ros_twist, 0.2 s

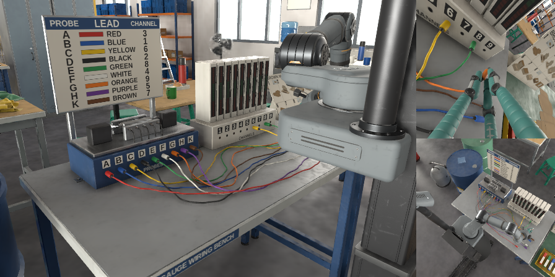R 506 -467 81, 76 -25 -60, 57 -17 80, 18. Base. Camera -257 768 480, 69 -65 -33, -69 -73 0

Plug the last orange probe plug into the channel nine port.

twist: {linear: {x: 0.052, y: 0.017, z: -0.038}, angular: {x: -0.01, y: 0.02, z: 0.81}}
gripper: {position: 0.000}
cmd_vel: {linear: {x: 0.000, y: 0.000}, angular: {z: 0.00}}
